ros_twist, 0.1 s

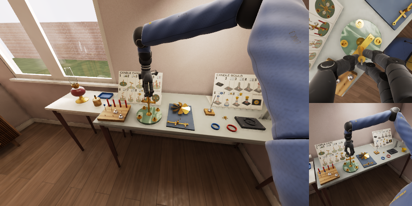R 787 -41 1006, 0 0 -100, -95 -30 0, 0, tips 0 -11 176, 15 14 178, -15 1 176. Base. Head -7 34. Camera 145 -14 1374, 82 -10 -57, -12 -99 0

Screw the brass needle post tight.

twist: {linear: {x: 0.016, y: -0.003, z: -0.002}, angular: {x: 0.02, y: -0.01, z: -1.75}}
gripper: {position: 0.000}
thumb: {thumb_x: 0.000, thumb_y: 0.000, thumb_z: 0.000}
index: {index_x: 0.000, index_y: 0.000, index_z: 0.000}
middle: {middle_x: 0.000, middle_y: 0.000, middle_z: 0.000}
cmd_vel: {linear: {x: 0.000, y: 0.000}, angular: {z: 0.00}}
head: {pan: 0.00, tilt: 0.00}
